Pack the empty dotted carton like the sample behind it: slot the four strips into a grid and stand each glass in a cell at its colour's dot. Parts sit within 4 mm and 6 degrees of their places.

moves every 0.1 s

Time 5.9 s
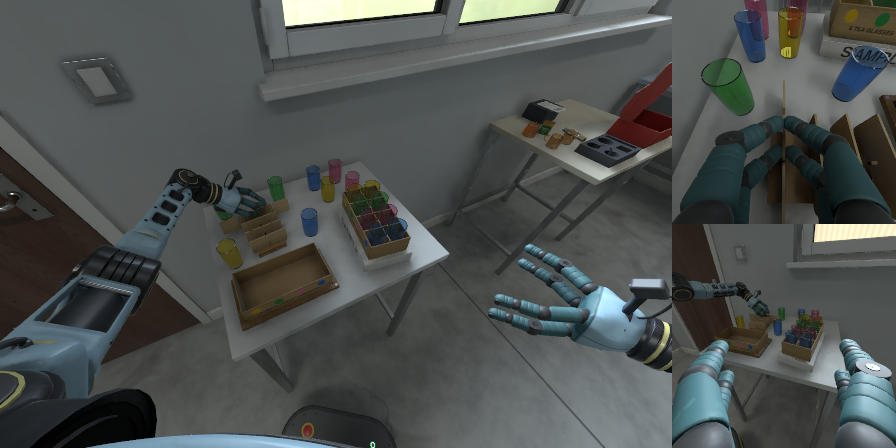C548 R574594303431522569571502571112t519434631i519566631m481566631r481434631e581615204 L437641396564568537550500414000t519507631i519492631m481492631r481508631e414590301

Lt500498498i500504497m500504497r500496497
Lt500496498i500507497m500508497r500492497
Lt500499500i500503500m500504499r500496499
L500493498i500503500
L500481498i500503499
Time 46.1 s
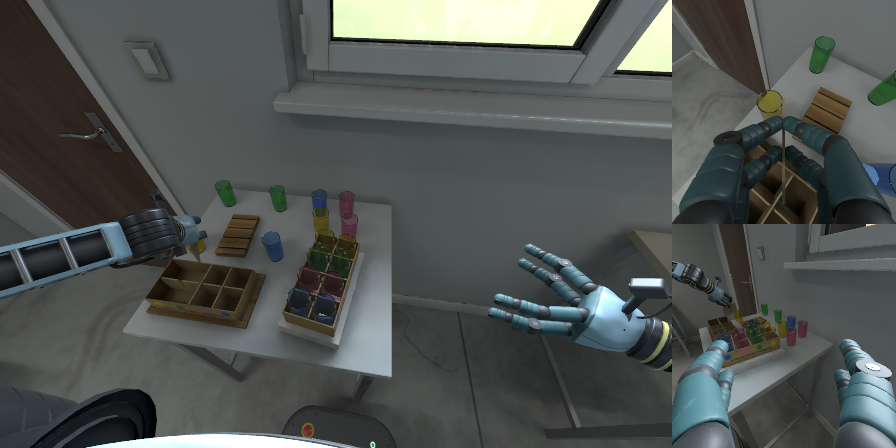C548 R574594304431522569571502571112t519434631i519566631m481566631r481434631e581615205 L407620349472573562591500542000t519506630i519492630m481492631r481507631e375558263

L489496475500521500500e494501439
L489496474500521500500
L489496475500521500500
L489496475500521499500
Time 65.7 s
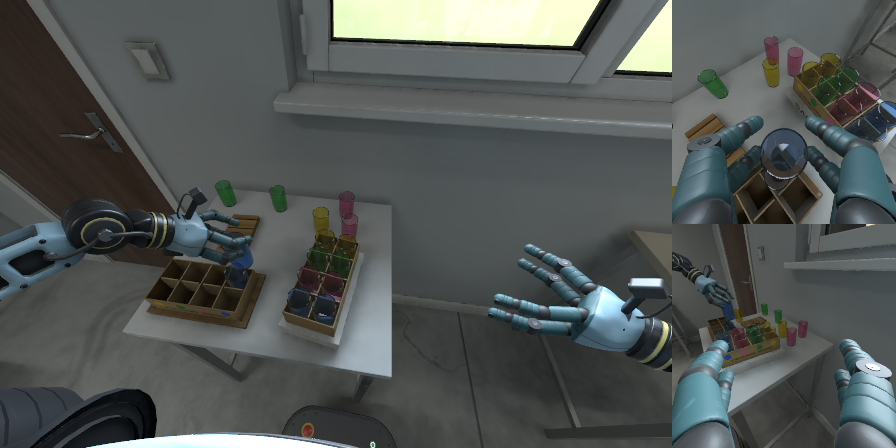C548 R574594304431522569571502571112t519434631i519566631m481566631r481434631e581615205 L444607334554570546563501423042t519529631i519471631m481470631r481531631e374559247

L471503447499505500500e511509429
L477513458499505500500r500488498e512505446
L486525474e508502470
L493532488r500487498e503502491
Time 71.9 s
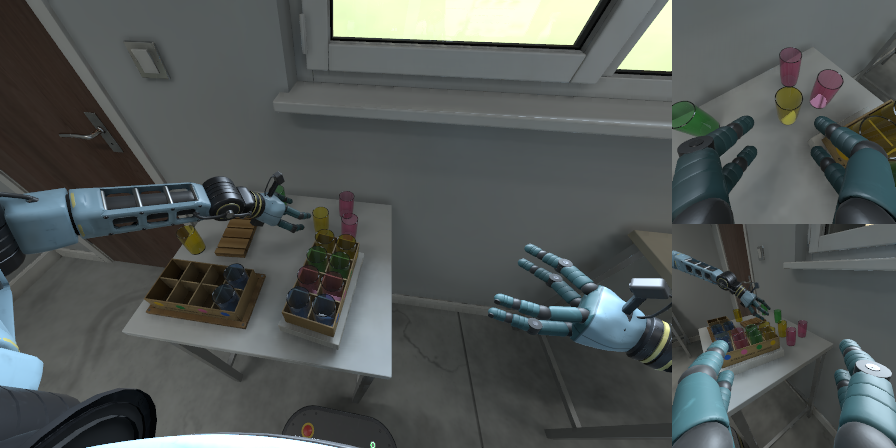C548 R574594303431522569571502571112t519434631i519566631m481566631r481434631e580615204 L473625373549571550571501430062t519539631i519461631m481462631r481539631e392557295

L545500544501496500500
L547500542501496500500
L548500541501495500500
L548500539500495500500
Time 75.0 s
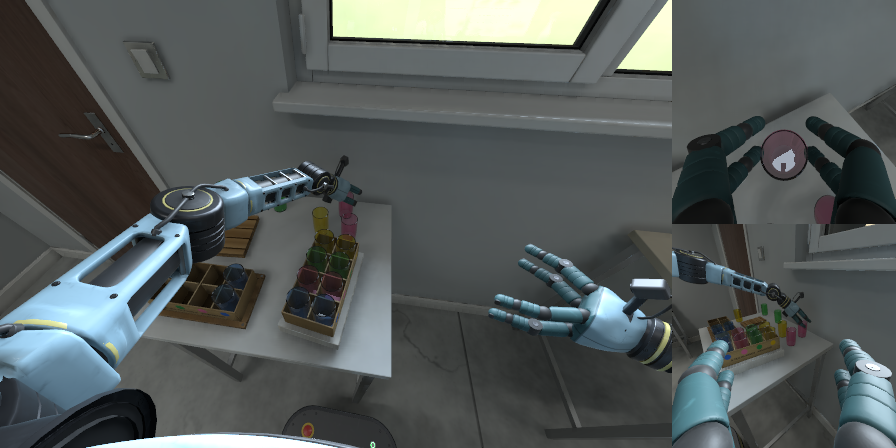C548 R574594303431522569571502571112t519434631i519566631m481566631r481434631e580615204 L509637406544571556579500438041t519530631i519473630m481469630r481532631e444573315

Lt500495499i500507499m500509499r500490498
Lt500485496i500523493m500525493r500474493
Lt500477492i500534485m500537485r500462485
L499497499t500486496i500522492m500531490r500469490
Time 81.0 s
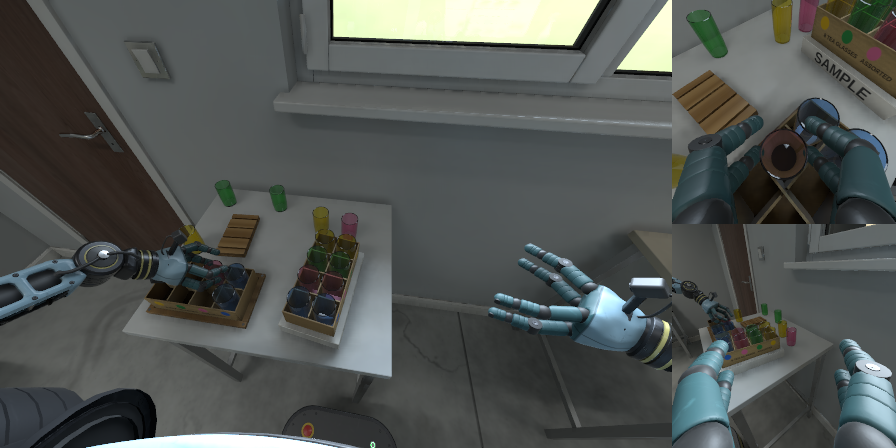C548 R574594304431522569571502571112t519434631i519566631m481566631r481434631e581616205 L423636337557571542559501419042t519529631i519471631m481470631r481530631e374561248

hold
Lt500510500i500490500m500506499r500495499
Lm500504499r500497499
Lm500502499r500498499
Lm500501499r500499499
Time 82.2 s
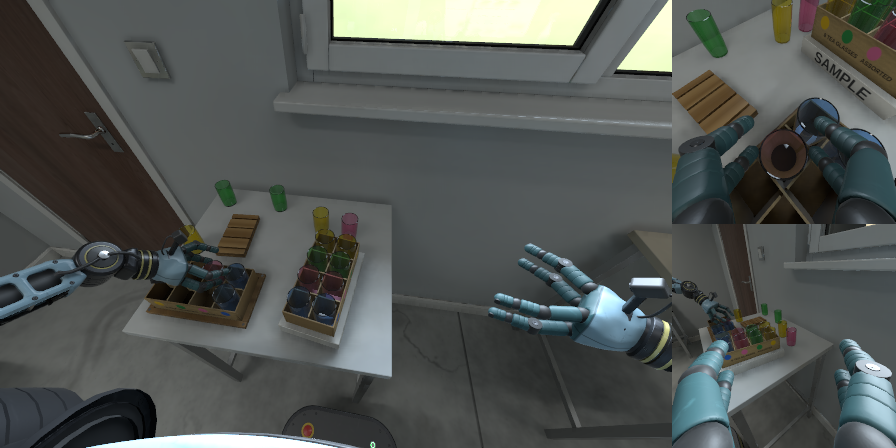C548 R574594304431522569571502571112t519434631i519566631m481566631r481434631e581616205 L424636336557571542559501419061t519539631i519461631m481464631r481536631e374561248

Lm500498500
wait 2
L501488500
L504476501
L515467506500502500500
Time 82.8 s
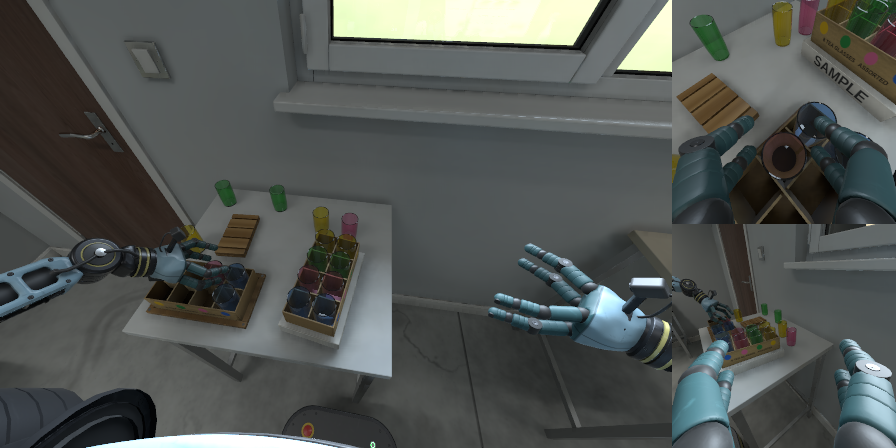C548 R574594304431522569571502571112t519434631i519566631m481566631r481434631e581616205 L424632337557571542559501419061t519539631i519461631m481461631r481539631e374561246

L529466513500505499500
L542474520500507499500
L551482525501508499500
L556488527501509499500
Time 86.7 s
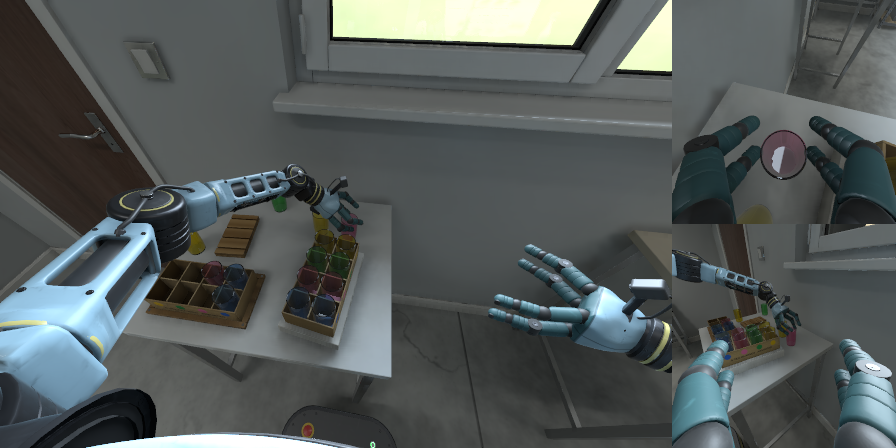C549 R574594303431522569571502571112t519434631i519566631m481566631r481434631e580615204 L512636379573567509512500401044t519531630i519471631m481469631r481531631e431572314

Lt500495500i500505500m500505500r500495500
Lt500496500i500507499m500510499r500490499
L499501499t500486496i500523493m500526493r500474493
Lt500478492i500533485m500537485r500463485
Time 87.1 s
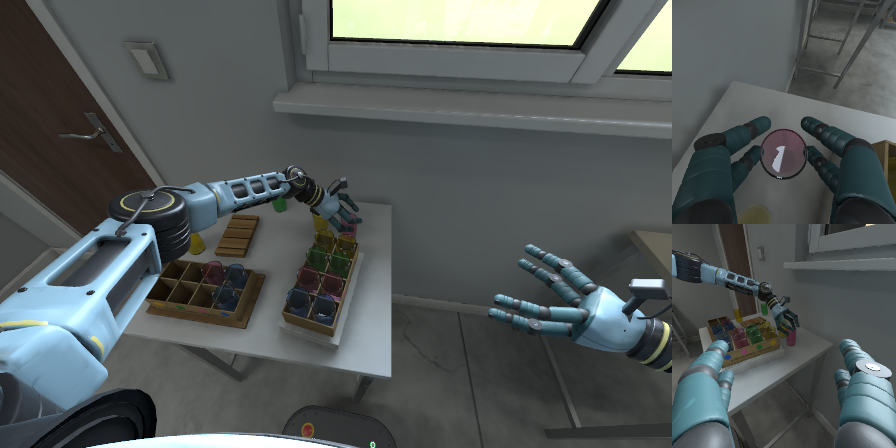C548 R574594303431522569571502571112t519434631i519566631m481566631r481434631e580615204 L512637379573567510513500401021t519521629i519484628m481470631r481530631e431573314

L499498499t500503501i500493502m500503500r500497500
L499488499m500503500
L499475499m500504500r500497500
L499458499m500506499r500495499
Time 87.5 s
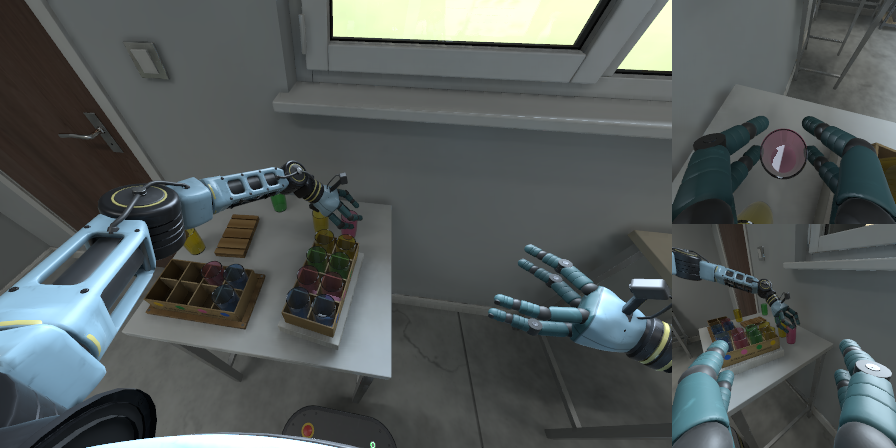C549 R574594303431522569571502571112t519434631i519566631m481566631r481434631e580615204 L512631378573568510513500401036t519527631i519475631m481469631r481531632e429571314

L496446498m500507499
L485443495500499500500r500494499e475465498
L472447493500497500500m500508499r500493499e466465493
L458460490499495499500m500509499r500492499
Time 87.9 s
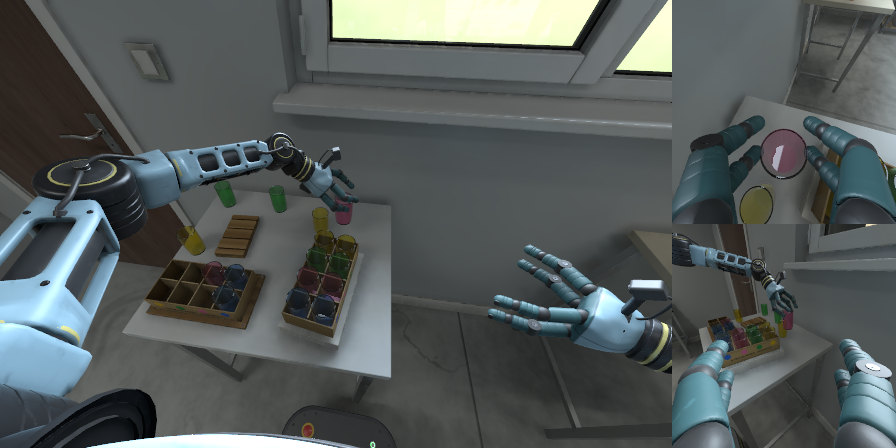C549 R574594303431522569571502571112t519434631i519566631m481566631r481434631e580615204 L505613377573568512515501401039t519528631i519472631m481469631r481531632e420559313

L446475488499493499500
L439488486499492500500m500510498r500491498
L437494485500492500500t500502500i500498499m500508498r500492498
L437497483500492500500
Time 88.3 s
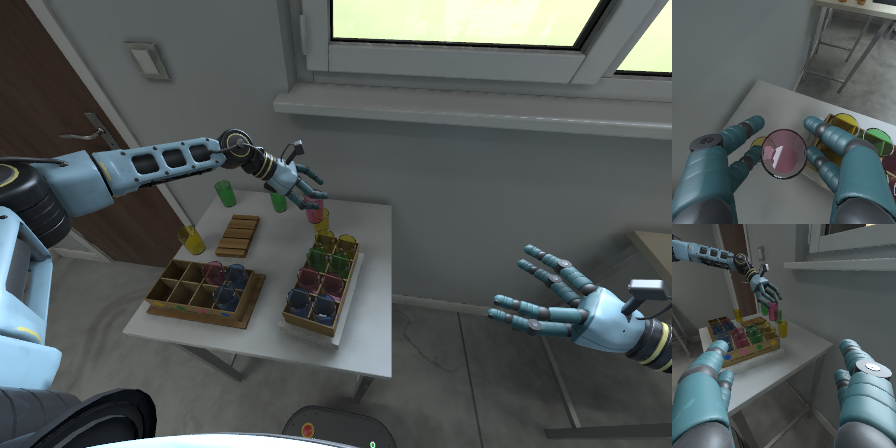C549 R574594303431522569571502571112t519434631i519566631m481566631r481434631e580615204 L484608373571567519525501403041t519528631i519472631m481469631r481531631e402554304

L438499481500492500500m500509498
L440499477499492500500i500499500r500491498
L441499473499492500500
L443499468499492500500
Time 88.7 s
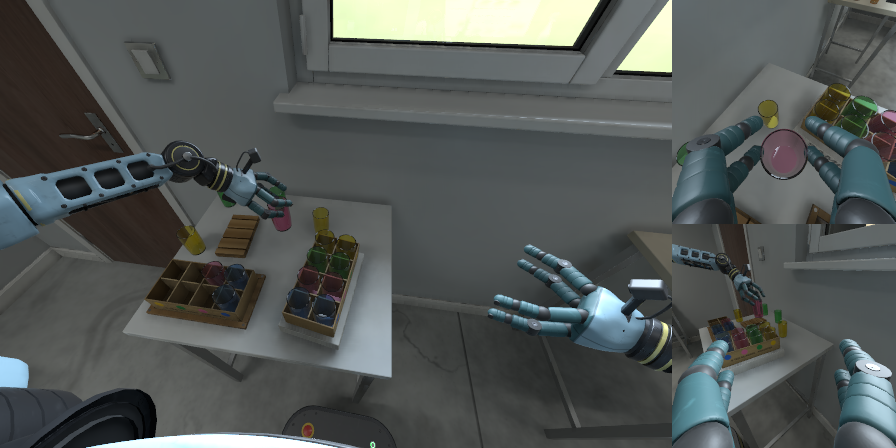C548 R574594303431522569571502571112t519434631i519566631m481566631r481434631e580616204 L462607365569567527536500407043t519529631i519470631m481469631r481531631e386555288

L446499464500492500500
L449499460500492500500m500510498r500490498
L452499456499492500500
L456499452499492500500e485511432
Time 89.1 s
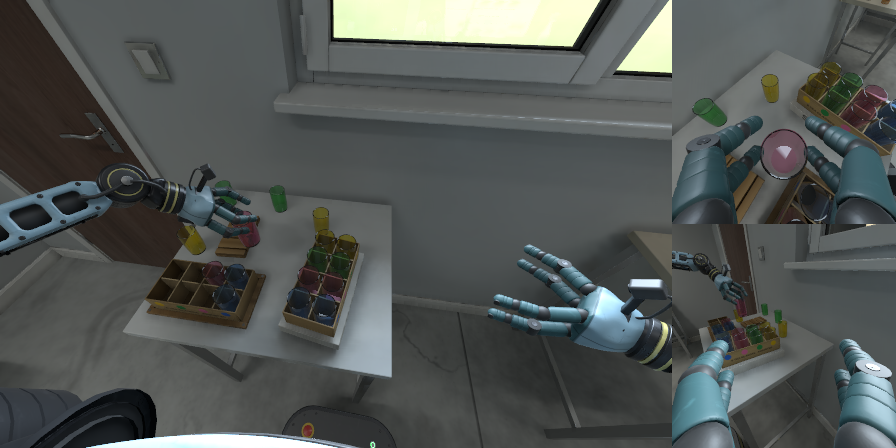C548 R574594303431522569571502571112t519434631i519566631m481566631r481434631e580615205 L444607351566567534546501411043t519529631i519470631m481469631r481531631e376557267

L458499450499492501500m500511498e491516428
L460500448500492501500r500489498e498516425
L462500448500493500500
L464503450499493500500
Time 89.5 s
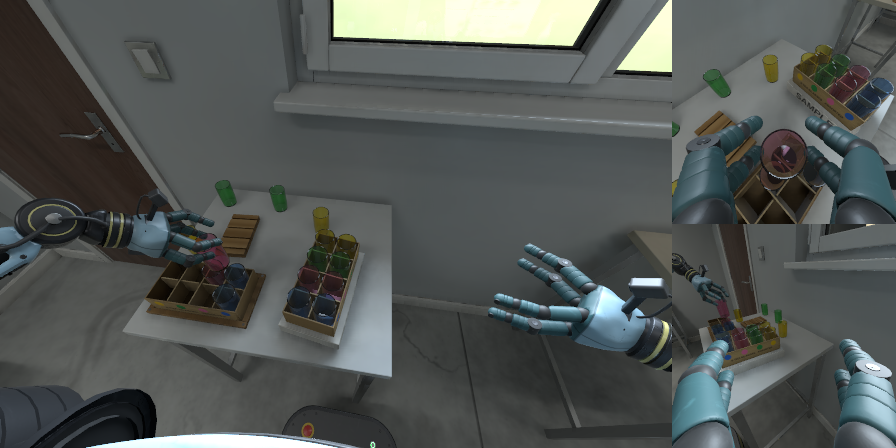C548 R574594304431522569571502571112t519434631i519566631m481566631r481434631e581616205 L431606335562567541554501416043t519529631i519470631m481469631r481531631e375561240

L467506455499494500500m500512498
L477518468499496500500r500488498
L487529482499498500500e507505481
L494532493m500512498
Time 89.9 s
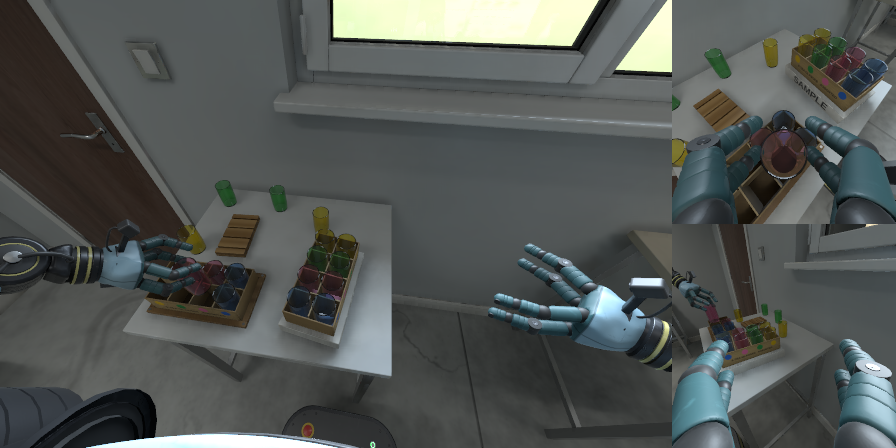C548 R574594304431522569571502571112t519434631i519566631m481566631r481434631e581615205 L422613323560567544559501419043t519529631i519470631m481470631r481530631e379563224

L497527498
L499516499
Lm500513497r500487498
hold
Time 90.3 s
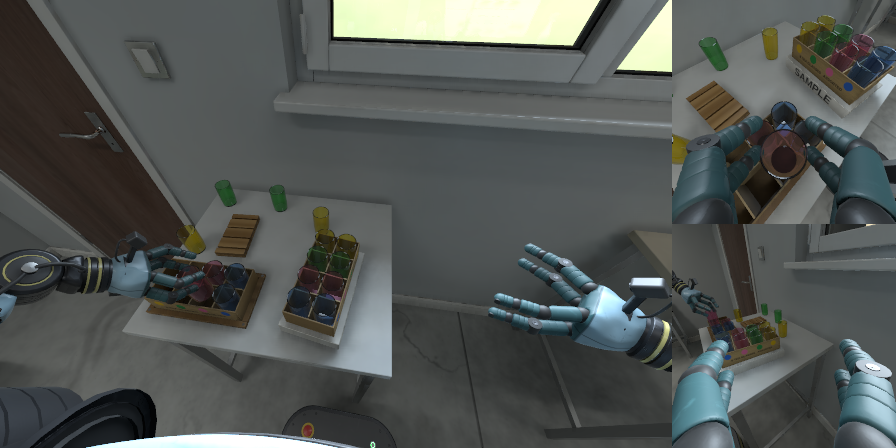C548 R574594304431522569571502571112t519434631i519566631m481566631r481434631e581616205 L421619322560567544559500419043t519529631i519470631m481469631r481530631e379564224

hold
Lm500514497
hold
Lr500486498
L501500500
L502500500
Lr500486497
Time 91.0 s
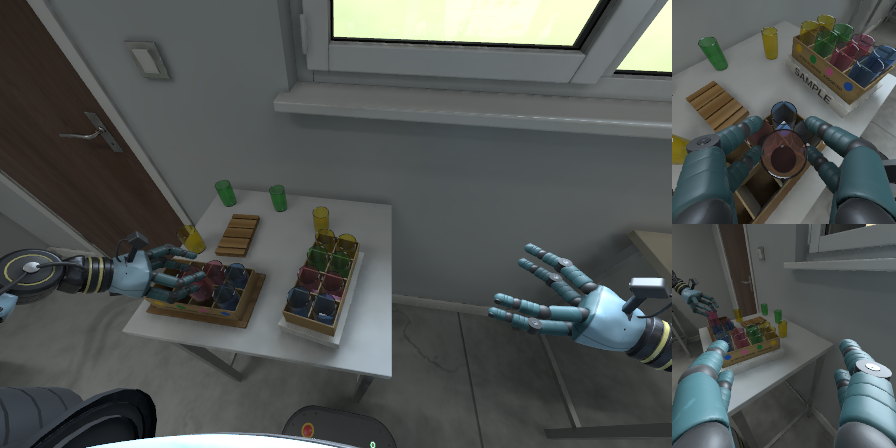C548 R574594304431522569571502571112t519434631i519566631m481566631r481434631e581616205 L421619322560567544559500419043t519529631i519470631m481470631r481530632e379564225

Lm500515497
Lr500485497
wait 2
L500502499r500485496
L499505499500500501500m500516497
L499511499
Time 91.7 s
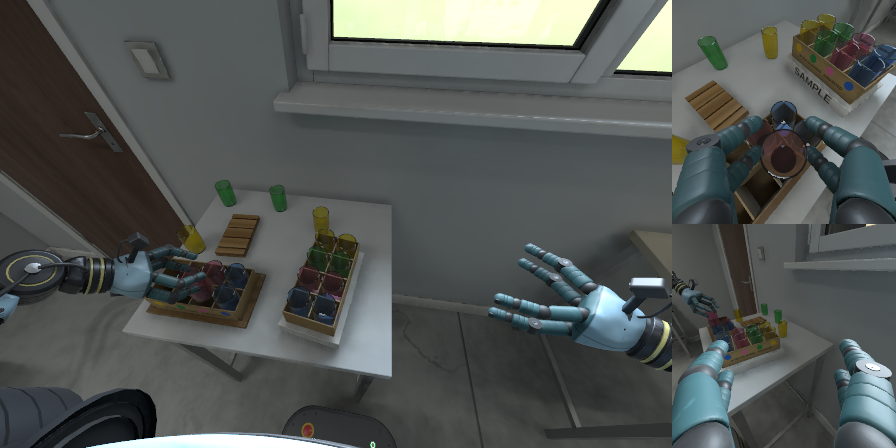C548 R574594304431522569571502571112t519434631i519566631m481566631r481434631e581616205 L421620322560567544559500419043t519529631i519470631m481470631r481530631e379564225

L500517499r500485496
L500522499
L500525499m500517496
L500525499
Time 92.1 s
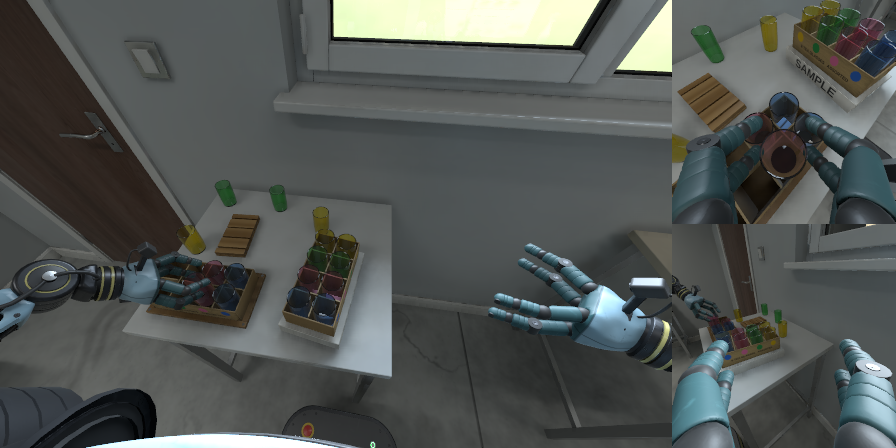C548 R574594304431522569571502571112t519434631i519566631m481566631r481434631e581616205 L421627322559568544559501419043t519529631i519470631m481469631r481530631e378564227

L500524499r500484496e499507507
L500519499
L500513499m500518496
L501507499
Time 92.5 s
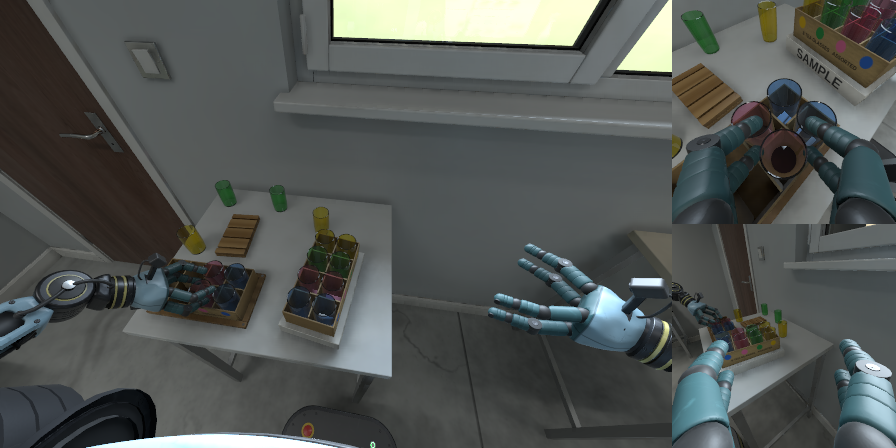C548 R574594304431522569571502571112t519434631i519566631m481566631r481434631e581616205 L421635322559568544559501419043t519529631i519470631m481469631r481530631e378566229

Lm500518495
hold
Lm500518495
hold
Lt500506500i500494500m500512497r500490497
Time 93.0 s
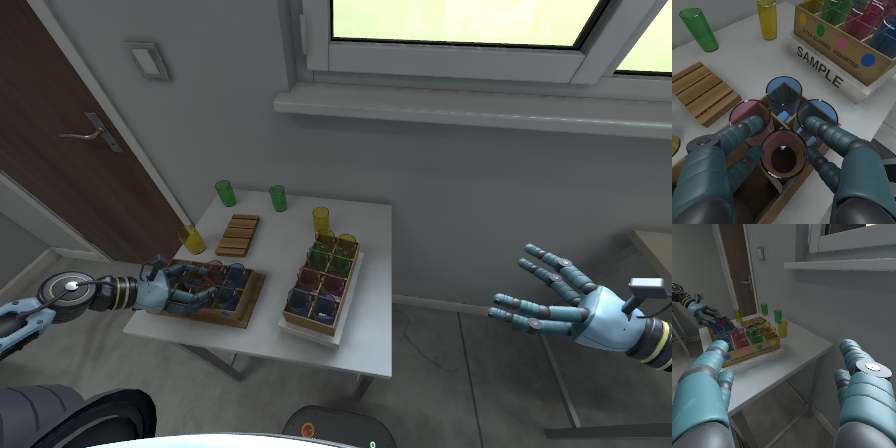C548 R574594304431522569571502571112t519434631i519566631m481566631r481434631e581616205 L421636322559568544559501419043t519529631i519470631m481470631r481530631e377566230

Lt500510500i500491500m500507498r500495498
Lm500506498r500496498
L500499500m500504498r500497499
Lm500502499r500498499
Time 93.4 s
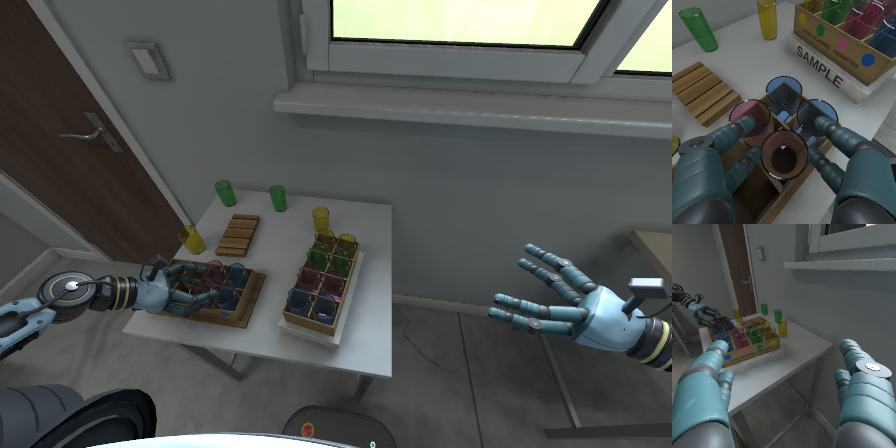C548 R574594304431522569571502571112t519434631i519566631m481566631r481434631e581616205 L421636322559568544559501419061t519539631i519462631m481469630r481532630e377566230

Lm500501499r500499500
Lm500499500r500501500
Lm500498500r500502500
Lm500497500r500503500
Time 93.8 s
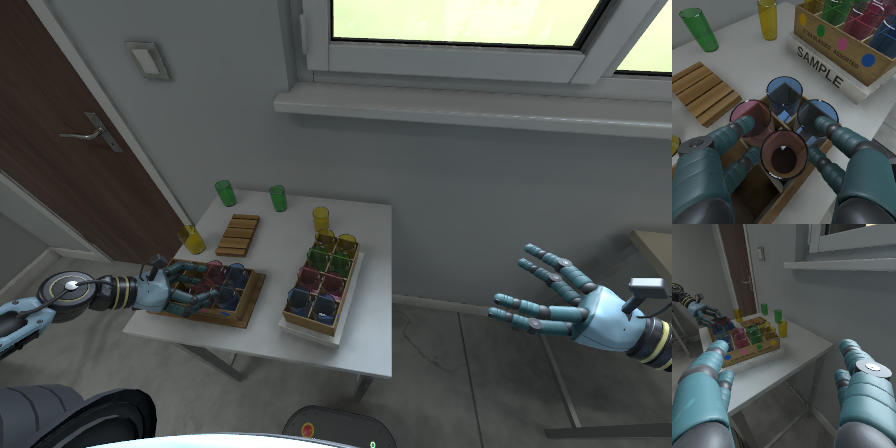C548 R574594304431522569571502571112t519434631i519566631m481566631r481434631e581616205 L421635322559568544559501419061t519539631i519462631m481467630r481534630e377566230

Lm500495501r500504501
Lm500494501r500505501
Lm500495501
Lr500503500
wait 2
L501488500
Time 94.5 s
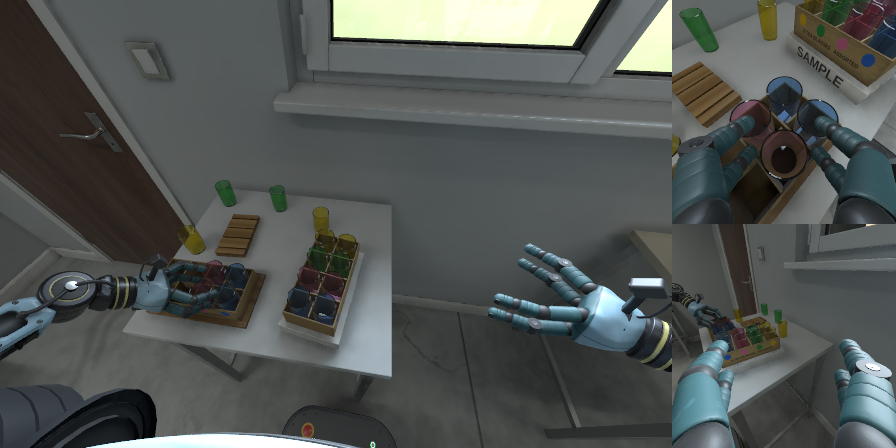C548 R574594304431522569571502571112t519434631i519566631m481566631r481434631e581616205 L421635322559568544559501419061t519539631i519462631m481462631r481539631e377566230

L502476503500499500500
L507470518500496500500
L512472535500494500500
L517482550500492499500
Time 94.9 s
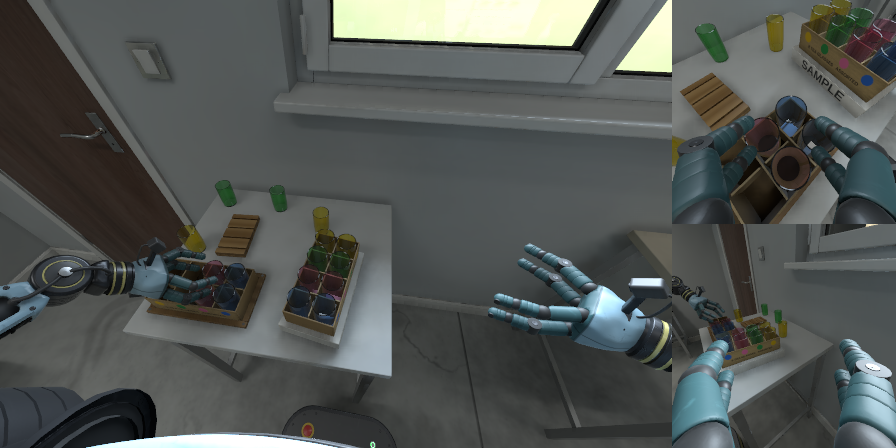C548 R574594304431522569571502571112t519434631i519566631m481566631r481434631e581616206 L423627328557568546562500422061t519539631i519462631m481462631r481539631e376563233

L520491558501490499500
L521498562501489500500
L522499562501489500500
L522500562502489500500
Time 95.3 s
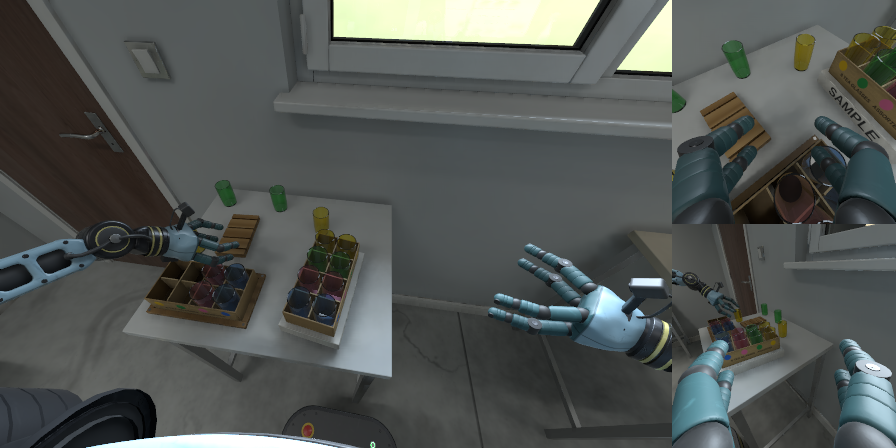C548 R574594304431522569571502571112t519434631i519566631m481566631r481434631e581615205 L430625350552568552571500430061t519539631i519462631m481462631r481539631e374559255

L522499562502489500500
L521499563502489500500e519492563
L521499563502488500500e525491562
L520499563502488500500e530491559
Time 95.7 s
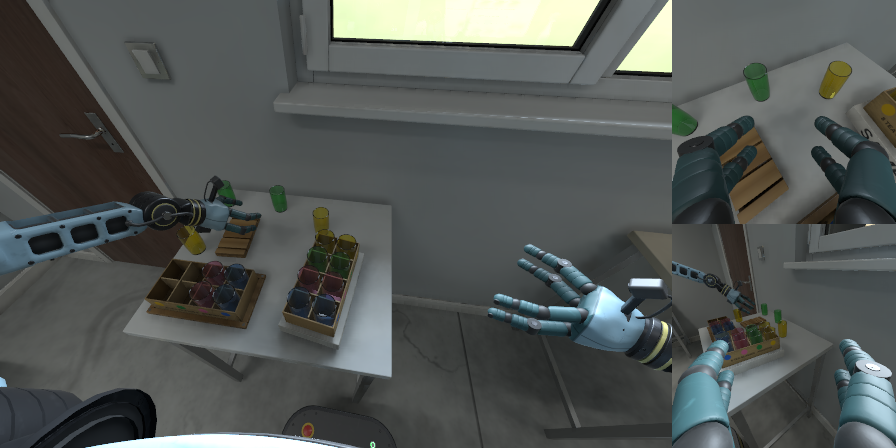C548 R574594304431522569571502571112t519434631i519566631m481566631r481434631e580616205 L438625373545567559580500440061t519539631i519462631m481462631r481539631e381557279

L520499562502488500500e536493556
L519499563502489500500
L519499563501489500500
L519499561501489500500
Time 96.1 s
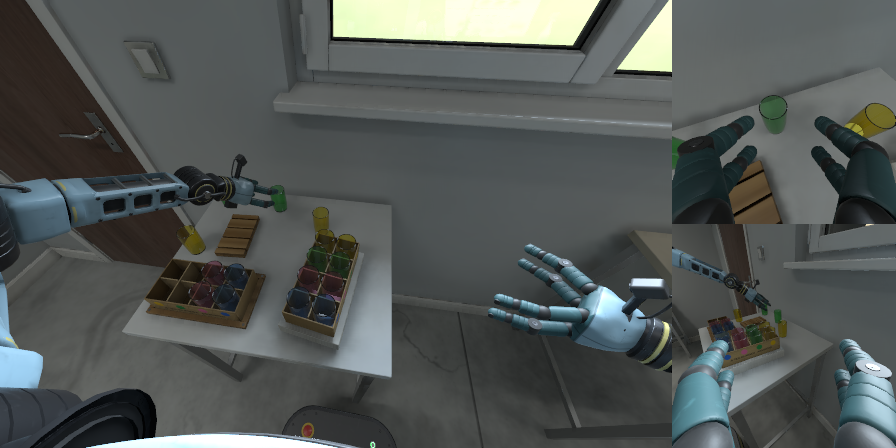C548 R574594303431522569571502571112t519434631i519566631m481566631r481434631e580615204 L445625396537566565587500451061t519539631i519462631m481462631r481539631e394555298

L517499556501490500500
L512504542502492501500
L507509525
L502509511
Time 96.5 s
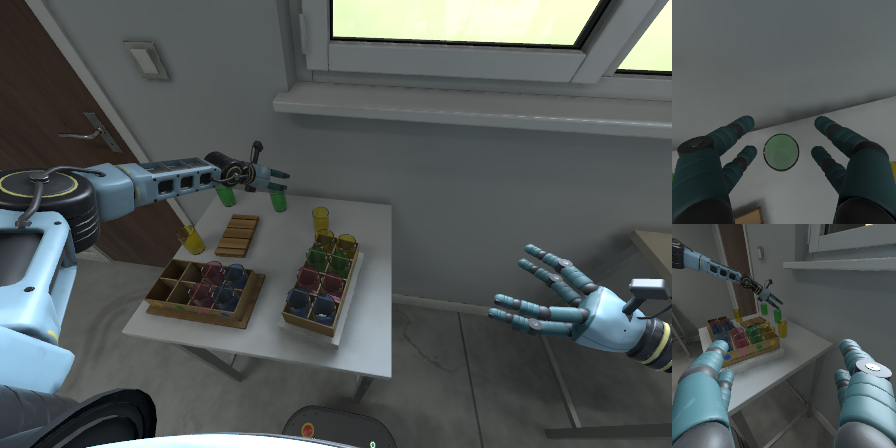C549 R574594303431522569571502571112t519434631i519566631m481566631r481434631e580615204 L450626411531566569591500459061t519539631i519462631m481462631r481539631e408560308

L499504504501498500500
hold
hold
hold
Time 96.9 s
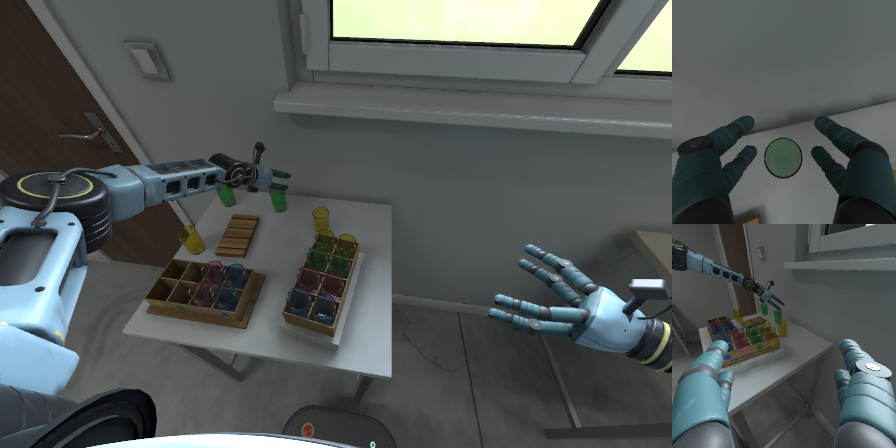C548 R574594303431522569571502571112t519434631i519566631m481566631r481434631e580615204 L451628413530565570592500461061t519539631i519462631m481462631r481539631e410561309

hold
hold
L499499498
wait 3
L500506499
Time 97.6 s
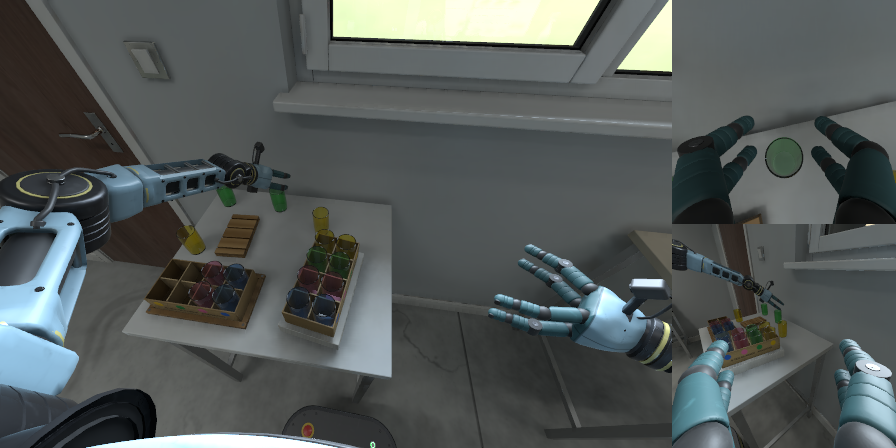C549 R574594303431522569571502571112t519434631i519566631m481566631r481434631e580615204 L450628413529565570592500461061t519539631i519462631m481462631r481539631e410561309

L500513499
L501517499
L500516498t500494500i500506500m500506500r500494500
L500515498t500497500i500504500m500504500r500496500
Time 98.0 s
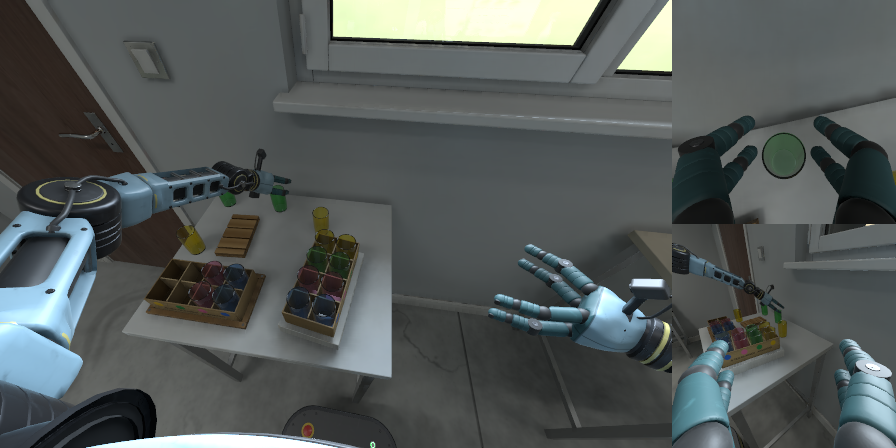C549 R574594303431522569571502571112t519434631i519566631m481566631r481434631e580615204 L450634413529565570592500461057t519537631i519464631m481464631r481537631e412564309

L500512498t500488498i500519497m500519497r500481497
L500508499t500495500i500505500m500505500r500495500
Lt500495500i500505500m500505500r500495500
Lt500496500i500505500m500508499r500492499
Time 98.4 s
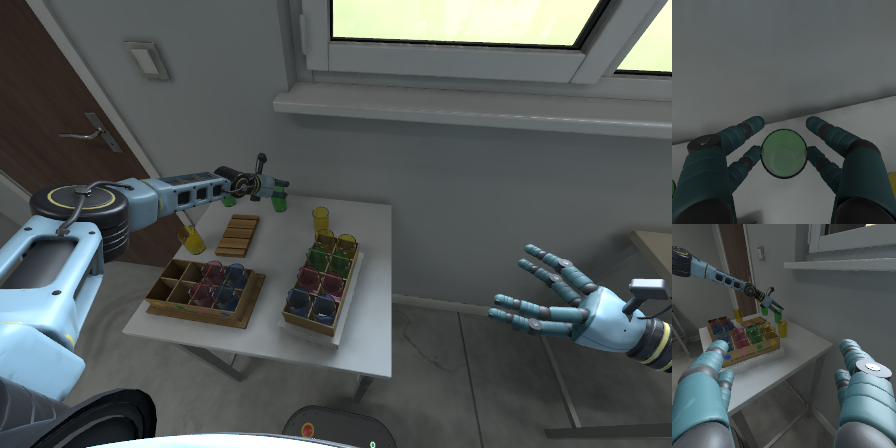C548 R574594303431522569571502571112t519434631i519566631m481566631r481434631e580615204 L450637414529565570592500461041t519530631i519472630m481469631r481532631e413567310

Lt500486497i500522494m500525493r500475494
Lt500477492i500535485m500538484r500462485
L500498498t500484495i500525490m500533488r500467489
L500489498500501500500t500510503i500483505m500502500r500497500
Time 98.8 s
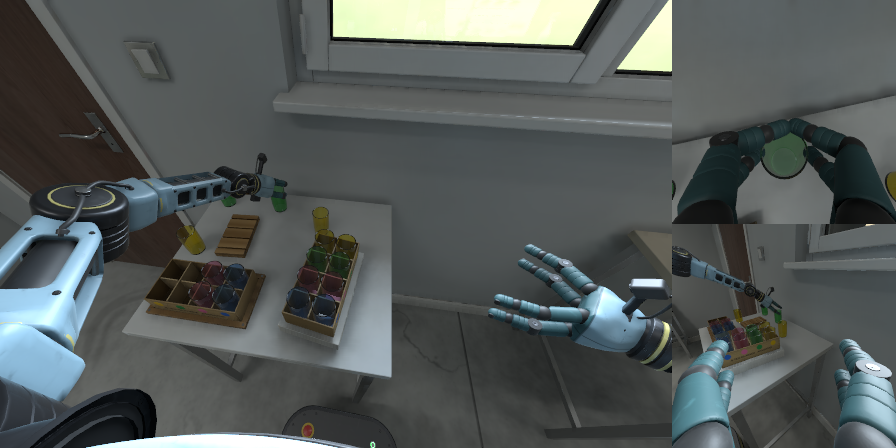C549 R574594303431522569571502571112t519434631i519566631m481566631r481434631e580615204 L450637413529565570592500461000t519511625i519499622m481471631r481530631e413567310

L499477496
L493467487500503500500
L487463474500505500500m500505500r500495500
L479469460500508500500r500494500e455478472
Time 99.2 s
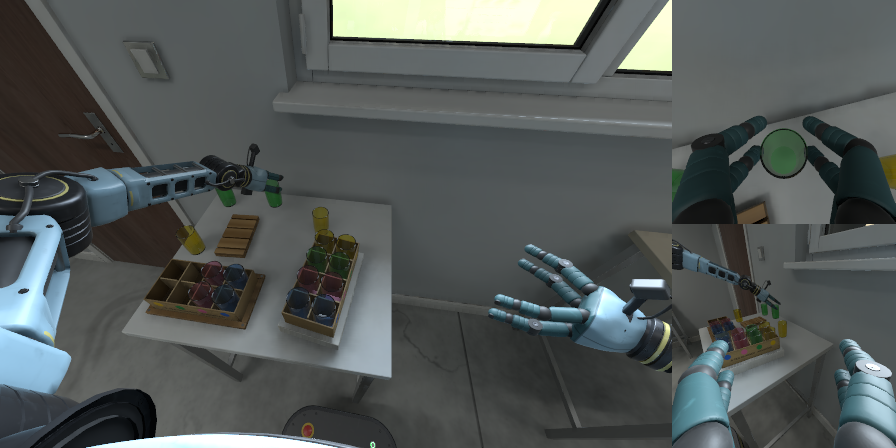C549 R574594303431522569571502571112t519434631i519566631m481566631r481434631e580615204 L447626408532565569590500457037t519527631i519474631m481469631r481531631e405560306

L474477452500509500500m500506500r500493500e452485462
L472484447499511500500m500507499e453495455
L472485446499511500500r500492499e457499453
L472486446500512499500m500508499
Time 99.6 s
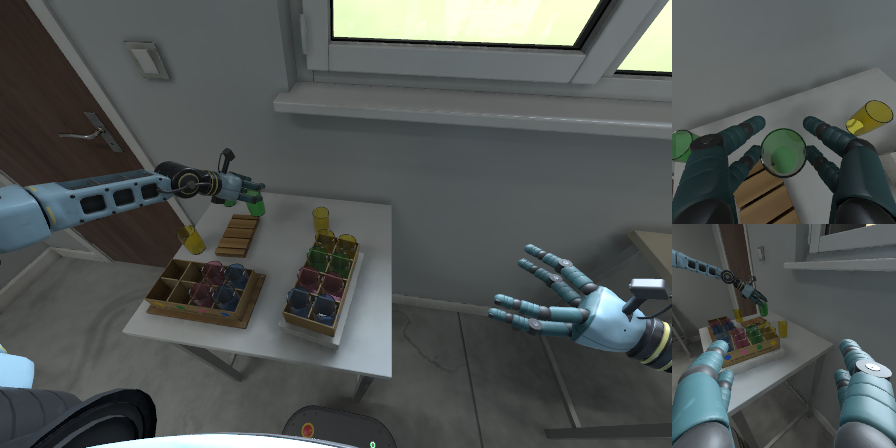C548 R574594303431522569571502571112t519434631i519566631m481566631r481434631e581616204 L437620390540566564584501446038t519527631i519473631m481469632r481530632e388556291

L472485447500511499500t500502500i500498500m500507498r500493498
L471486447500511499500
L471486446500512500500i500498500m500508498
L471486446500512500500
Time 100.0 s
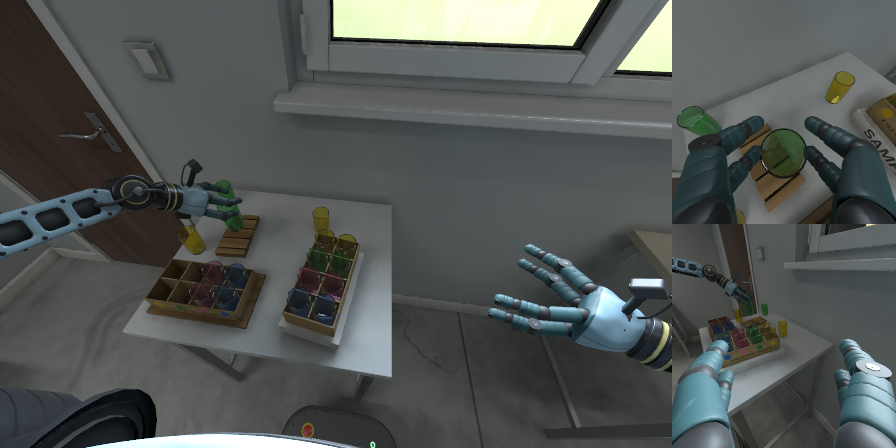C548 R574594303431522569571502571112t519434631i519566631m481566631r481434631e581615205 L427615371549565558576501436041t519529631i519471631m481469631r481530631e378557271

L472485447500512500500
L472485447499511499500m500508499r500492498
L472486448499511499500e496507450
L472490449500511500500m500509499
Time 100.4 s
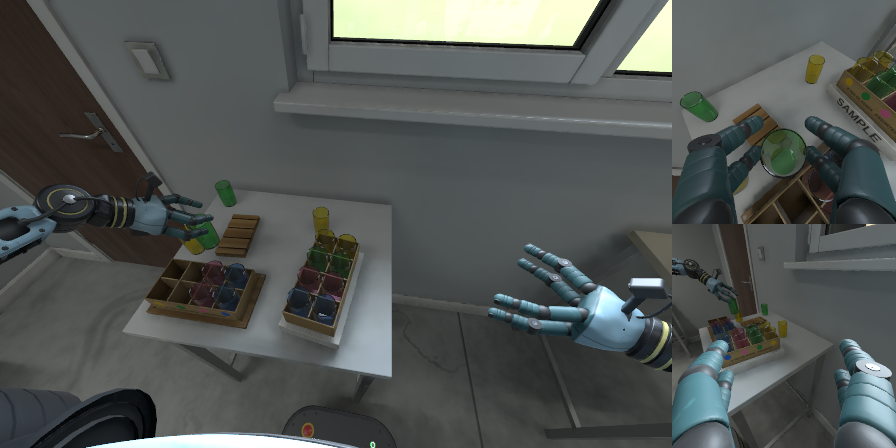C548 R574594304431522569571502571112t519434631i519566631m481566631r481434631e581615205 L416610352556565551567501426042t519529631i519471631m481469631r481530631e374558252

L474496452500511500500r500492498
L480510462500509500500
L486521474500506499500m500510498
L493526486r500491498
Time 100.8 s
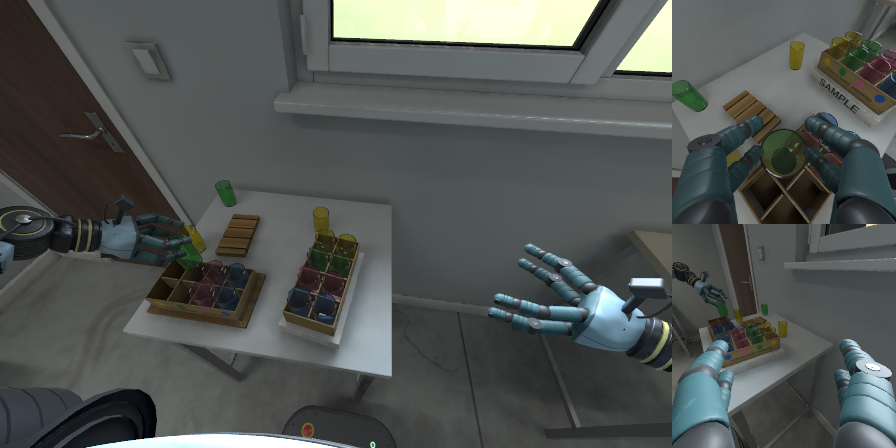C548 R574594304431522569571502571112t519434631i519566631m481566631r481434631e581616205 L410614340561565546560501420042t519529631i519471631m481470631r481530631e375560240

L496523494499502500500
L499514498m500510498
hold
Lr500490499
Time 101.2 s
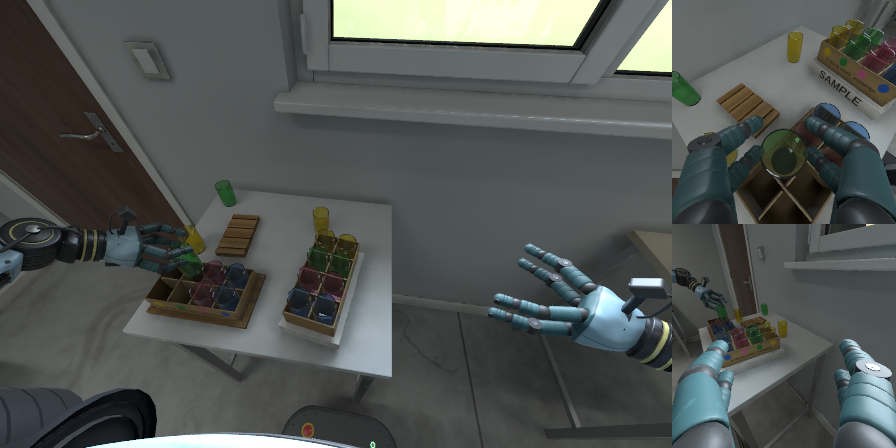C548 R574594304431522569571502571112t519434631i519566631m481566631r481434631e581616205 L409619339561565545559500419042t519529631i519471631m481470631r481530631e375561241

Lm500511498
hold
L501499499
Lr500489498
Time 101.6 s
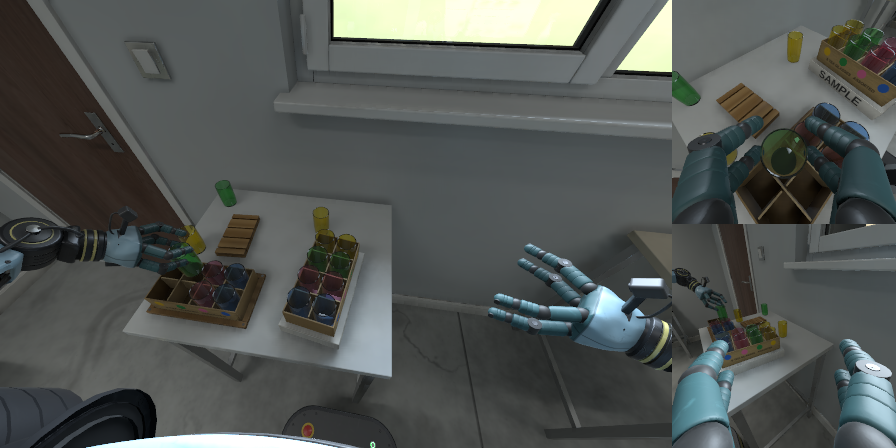C548 R574594304431522569571502571112t519434631i519566631m481566631r481434631e581616205 L409619339561565545559500419042t519529631i519471631m481470631r481530631e374561241

L502499499m500511497
hold
Lm500512497
Lr500488498
